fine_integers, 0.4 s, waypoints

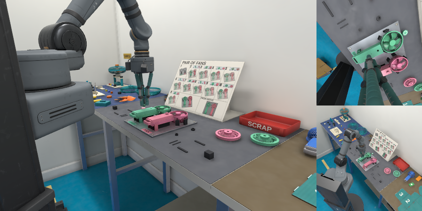R 519 -28 92, -1 0 -100, 96 -26 -1, 11. Base. Camera -266 -448 319, 88 39 -26, 40 -92 -3
51853,-2807,9182,-24894,-19012,185,1128,0,0,0

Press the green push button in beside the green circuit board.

55584,-4450,8380,-24954,-19068,36,0,-1,-6,-1
